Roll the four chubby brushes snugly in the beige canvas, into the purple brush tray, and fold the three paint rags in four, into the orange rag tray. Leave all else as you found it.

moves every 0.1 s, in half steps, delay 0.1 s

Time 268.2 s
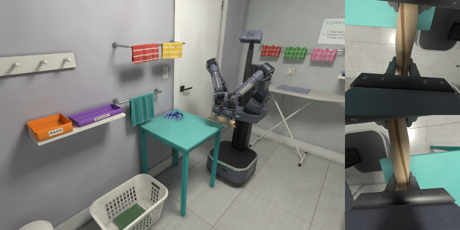C524 R602687638500600500430500428030e593574693 L624687617500600500570500572030e680573617

B500510500
B500510500
B500510500
B500511500
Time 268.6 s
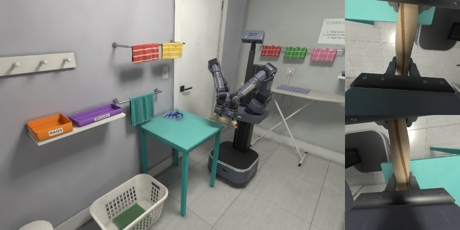C524 R606687635500600500430500428030e596574690 L627687614500600500570500572030e683573614

B500511500
B500511500
B500511500
B500511500
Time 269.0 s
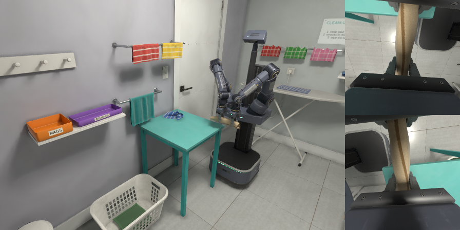C524 R609687632500600500430500428031e599574687 L630687611500600500570500572030e686573611

B500511500
B500512500
B500511500
B500511500
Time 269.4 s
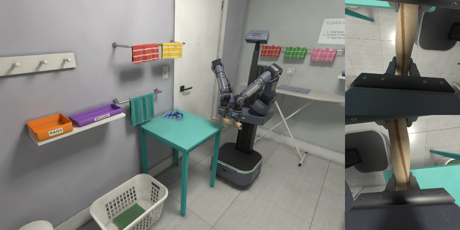C524 R613687628500600500430500428031e603574684 L634687608500600500570500572030e690573608

B500511500
B500511500
B500511500
B500510500
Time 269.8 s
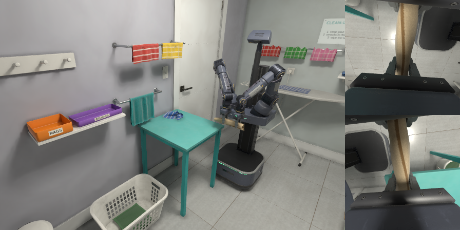C524 R616687626500600500430500428031e606574682 L637687605500600500570500572030e692573605

B500510500
B500510500
B500510500
B500509500
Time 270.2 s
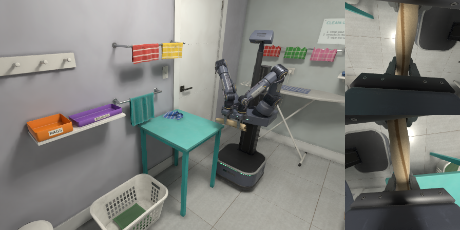C524 R619687623500600500430500428031e609574679 L640687602500600500570500572030e696573602

B500508500
B500508500
B500508500
B500508500
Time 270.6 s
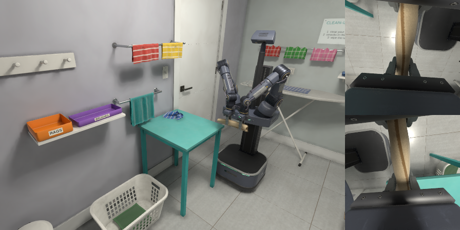C524 R622687620500600500430500428031e612574675 L643687599500600500570500572030e699573599

B500507500
B500506500
B500506500
B500506500
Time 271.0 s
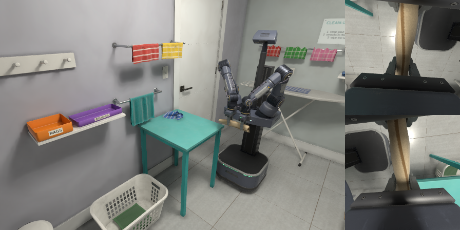C524 R624687618500600500430500428031e614574674 L645687597500600500570500572030e700573598

B500505500
B500504500
B500503500
B500503500
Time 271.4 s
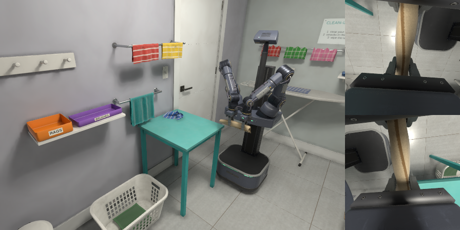C524 R625687617500600500430500428031e615574672 L646687596500600500570500572030e702573596

hold
B500501500
hold
B500501500
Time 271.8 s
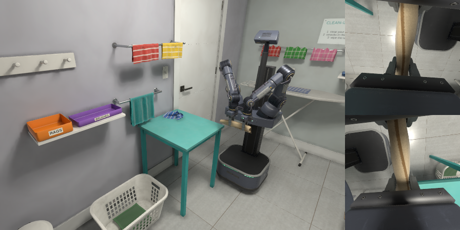C524 R626687616500600500430500428031e616574672 L647687595500600500570500572030e703573596

hold
B500502500
hold
hold
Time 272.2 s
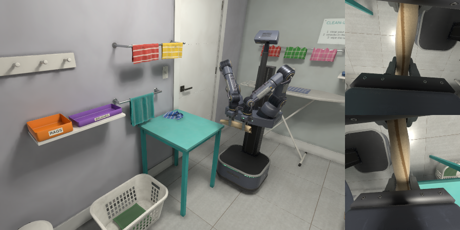C524 R626687616500600500430500428031e616574671 L647687595500600500570500572030e703573595

B500501500
hold
B500502500
B500503500
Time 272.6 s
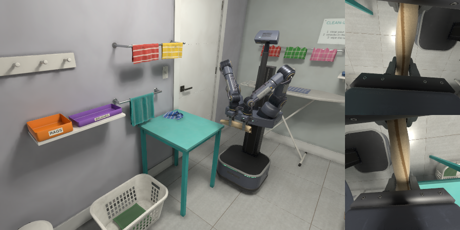C524 R627687615500600500430500428031e617574671 L648687595500600500570500572030e703573595

B500504500
B500505500
B500505500
B500505500
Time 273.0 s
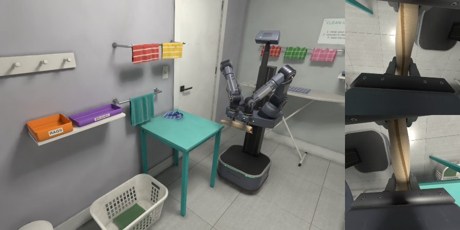C524 R628687614500600500430500428031e618574670 L649687594500600500570500572030e705573594

B500506500
B500507500
B500507500
B500507500
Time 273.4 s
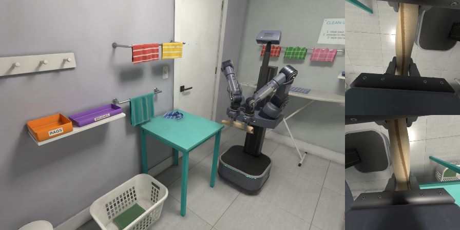C524 R630687612500600500430500428031e620574668 L651687592500600500570500572030e707573592

B500508500
B500509500
B500509500
B500509500
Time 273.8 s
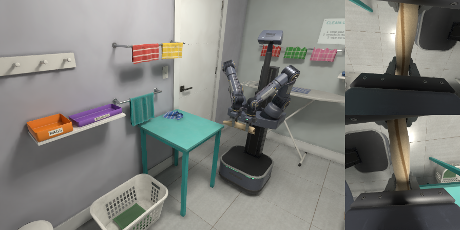C524 R632687610500600500430500428031e622574666 L653687590500600500570500572030e709573590

B500510500
B500510500
B500510500
B500510500
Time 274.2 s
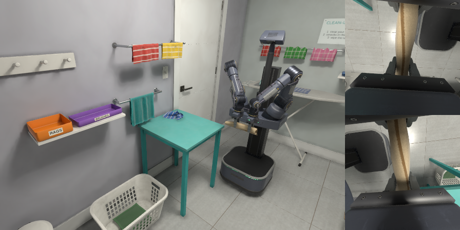C524 R635687607500600500430500428031e625574663 L656687587500600500570500572030e712573587

B500511500
B500511500
B500511500
B500511500
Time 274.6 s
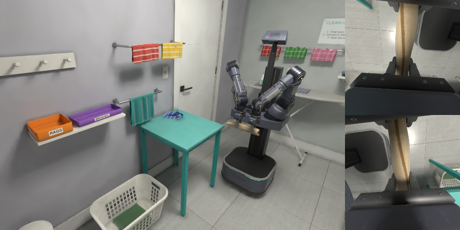C524 R639687604500600500430500428031e629574659 L660687583500600500570500572030e716573583

B500511500
B500511500
B500511500
B500511500
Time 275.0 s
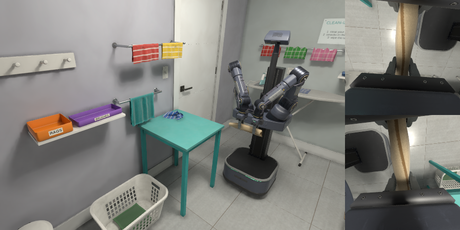C524 R642687601500600500430501428031e633574656 L663687580500600500570500572030e719573580

B500511500
B500511501
B500511501
B500511500
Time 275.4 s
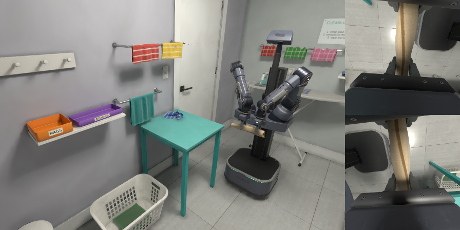C524 R645687598500600500430501428031e635574654 L666687577500600500570500572030e722573577

B500510499
B500510500
B500510500
B500509500
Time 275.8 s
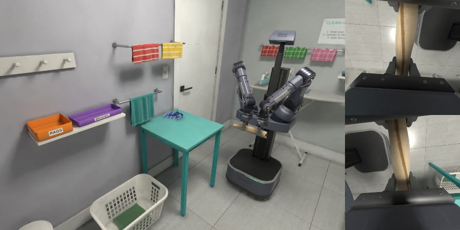C524 R649687594500600500430501428031e639574650 L670687574500600500570500572030e726573574

B500509500
B500509500
B500509500
B500508500
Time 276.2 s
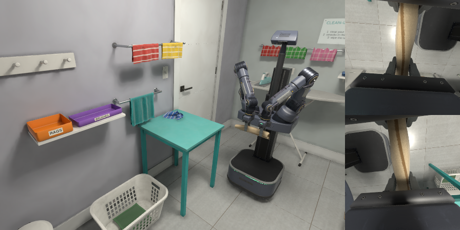C524 R651687592500600500430501428031e641574648 L673687571500600500570500572030e728573572

B500507500
B500507500
B500506500
B500506500
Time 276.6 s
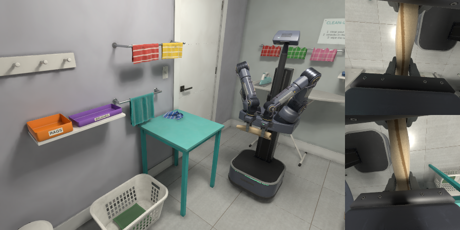C524 R654687590500600500430501428031e644574645 L675687569500600500570500572030e731573569

B500505500
B500505500
B500504500
B500503500
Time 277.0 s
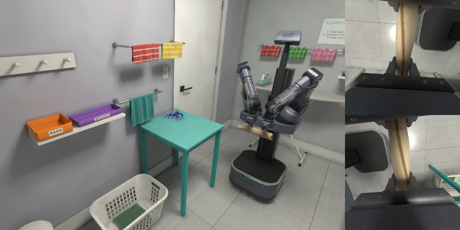C524 R656687588500600500430500428031e646574644 L677687567500600500570500572030e733573568

B500502500
B500502500
hold
hold
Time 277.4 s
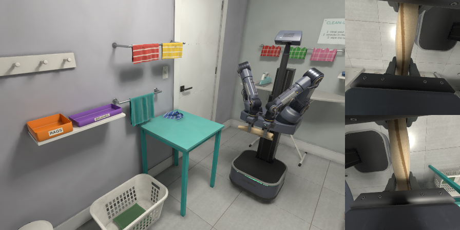C524 R656687588500600500430500428031e646574644 L677687567500600500570500572030e733573567

B500504500
B500516500
B500530500
B500538500
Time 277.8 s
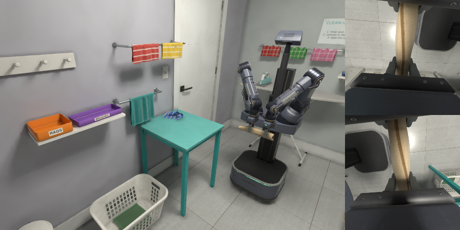C524 R658687586501600500430501428031e648574642 L679687566500600500570500572030e735573565

B500535500
B500521500
hold
B501500499
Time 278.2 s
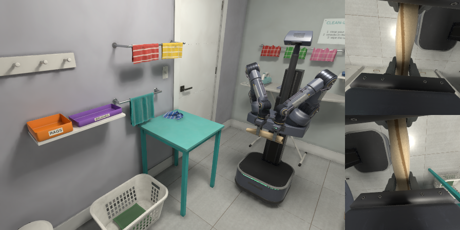C524 R669687576500600501430500428031e658574632 L690687555500600501570500572030e745573556

B502501497
B503503495
B504505493
B505506492
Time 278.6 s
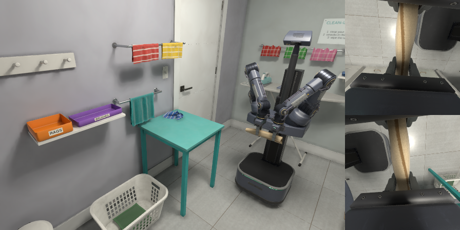C524 R667687576500600500430501429031e658574632 L688687555500600500570500571030e744573555

B506507490
B506507489
B506507488
B507507489
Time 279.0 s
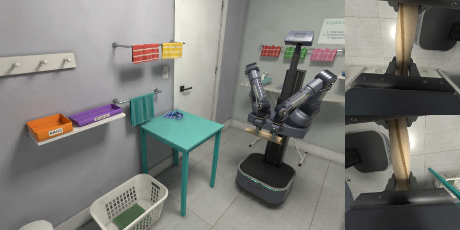C524 R666687575500600500428501431031e658574631 L686687553500600500572500569030e742573552

B507508488
B507508488
B507508488
B507507489
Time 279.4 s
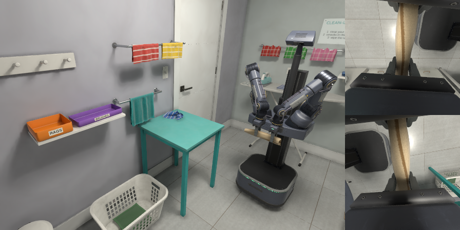C524 R664687573500600500425500434031e658574629 L683687551500600500575500566030e738573546

B506506490
B505506492
B504505493
B504504494
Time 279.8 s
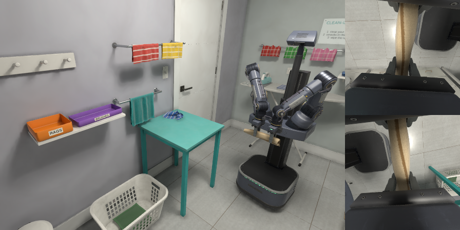C524 R662687572500600500423501436031e657574628 L681687549500600500577500564030e736573544

B503503495
B502502497
hold
B501501499
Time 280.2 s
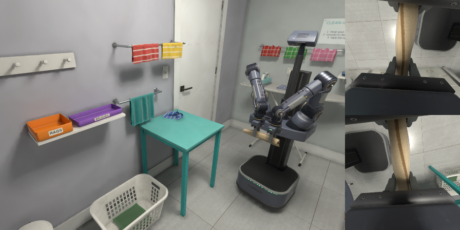C524 R661687571500600500423501437031e657574628 L679687548500600500578500563030e735573542

B501502497
B502503495
B504504494
B505505492
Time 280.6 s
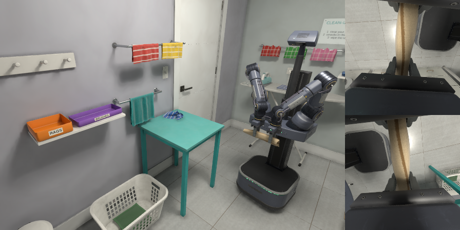C524 R660687571500600500422500437031e657574627 L679687548500600500578500563030e734573541

B505506491
B506507490
B507507489
B507507488
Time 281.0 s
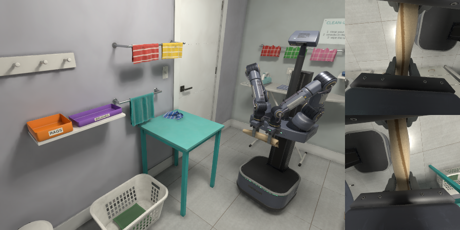C524 R659687570500600500420500439031e657574626 L676687546500600500580500560030e732573538

B507508489
B507508489
B506507489
B506507489
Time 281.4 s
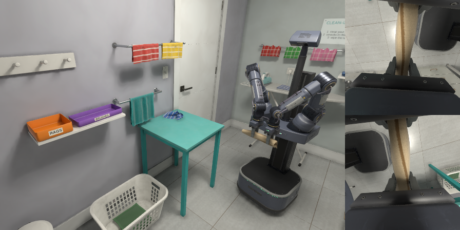C524 R656687568500600500418501442031e656574625 L673687544500600500582500558030e728573534

B506506490
B505505492
B504504494
B502504495
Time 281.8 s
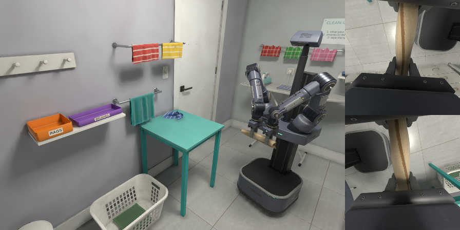C524 R654687567500600500417501445031e656574624 L670687542500600500583500555030e725573530

B501502497
hold
B501501499
B502502498
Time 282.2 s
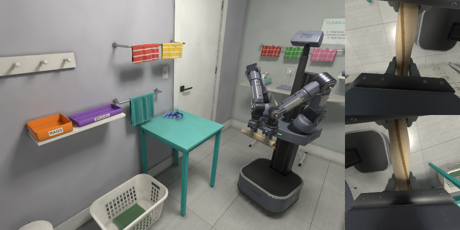C524 R654687567500600500416500445031e656574623 L670687542500600500584500555030e724573530

B503503496
B504504494
B505505492
B505506490
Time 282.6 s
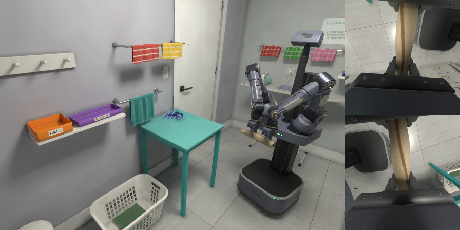C524 R653687566500600500415501447031e656574622 L668687541500600500585500553030e722573528

B506507489
B506507489
B507508489
B507508489
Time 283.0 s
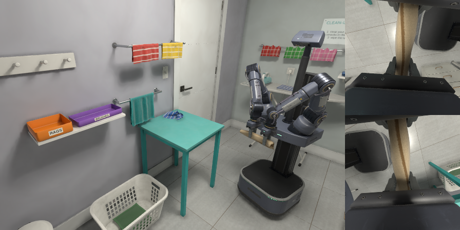C524 R650687565500600500414501449031e655574621 L665687539500600500586500551030e719573524

B507508488
B507507488
B506506490
B506506491
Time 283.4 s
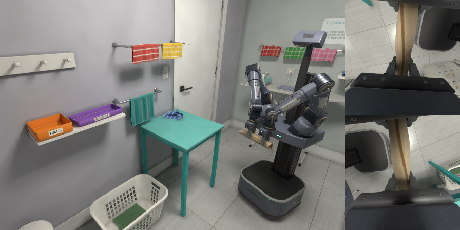C524 R648687564500600500412501452031e655574620 L662687538500600500588500548030e715573521

B505506492
B504505493
B503504494
B502502496
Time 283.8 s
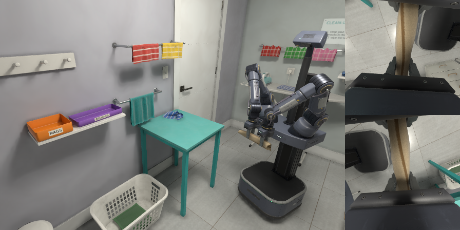C524 R646687563500600500411501454031e654574619 L660687536500600500589500546030e712573519

hold
B501501499
B501502498
B502502496
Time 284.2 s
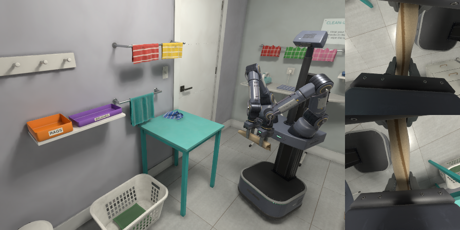C524 R646687563500600500411500455031e654574619 L659687536500600500589500545030e712573518

B503503495
B505505493
B505506491
B506507490
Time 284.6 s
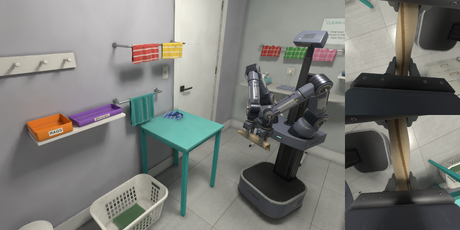C524 R645687563500600500410500456031e654574618 L657687536500600500590500544030e710573517

B506507490
B507507489
B507508488
B507508488
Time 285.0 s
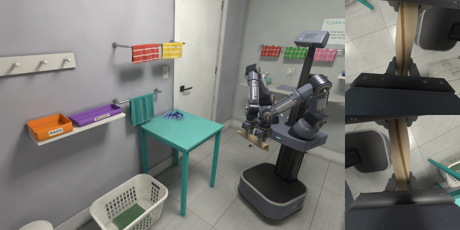C524 R642687561500600500409501459030e653574617 L654687534500600500591500540030e705573513

B507507489
B506507489
B505506490
B505506491
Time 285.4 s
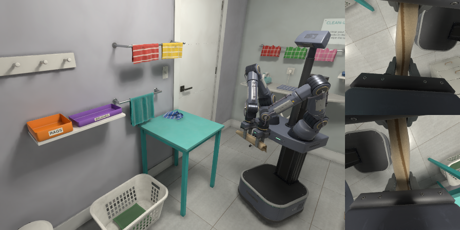C524 R640687561501600500407501462030e653574616 L651687533500600500593500538030e702573511

B505505493
B503504495
B502502497
hold
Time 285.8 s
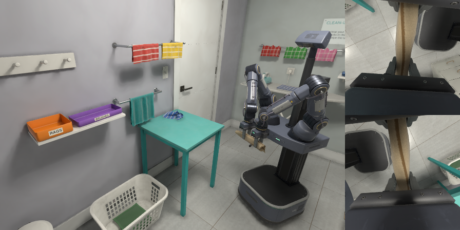C524 R638687560501600500407501464030e652574615 L648687532500600500593500536030e699573509

B501501499
B501502497
B502502496
B503503494
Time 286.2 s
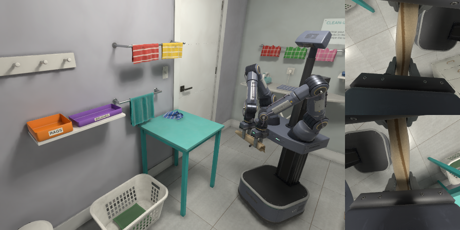C524 R638687560500600500406501465030e652574615 L648687532500600500594500535030e698573509

B505505493
B506506491
B506507491
R502498501500500500506 B506507489
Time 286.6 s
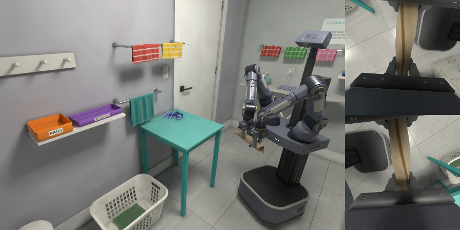C524 R636687560500600500406500467030e652574614 L646687532500600500594500533030e696573507

B506508488
B507507488
B507507489
B507508489
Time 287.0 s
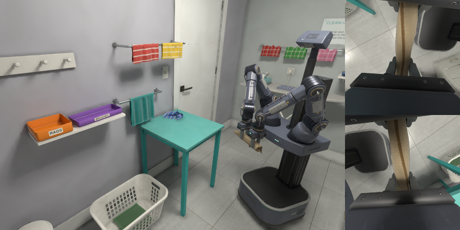C524 R633687559501600500404501470029e651574613 L642687531500600500595500530030e690573504

B506508489
B506507490
B506506491
B505505492
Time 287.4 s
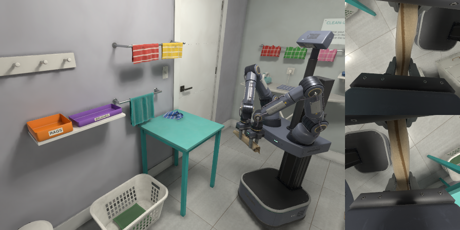C524 R631687558501600500404501473029e650574612 L639687530500600500596500527030e686573502

B503504494
B502502496
B502501497
hold
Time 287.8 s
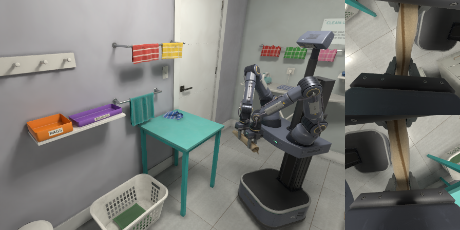C524 R630687558501600500403501475029e650574611 L637687529500600500597500525030e684573501

B501501499
B501502497
B503504495
B504505494
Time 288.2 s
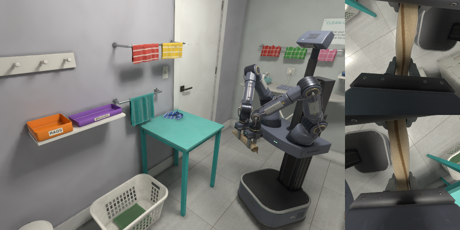C524 R629687558501600500403501475029e650574611 L636687530500600500597500525030e684573501

B505506492
B505506490
B506506489
B507507489
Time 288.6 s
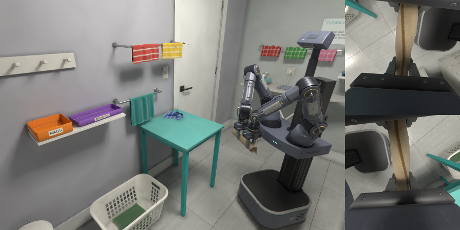C524 R627687558501600500402501478029e649574610 L633687529500600500598500522030e680573499

B507508489
B507508489
B507508489
B507507489
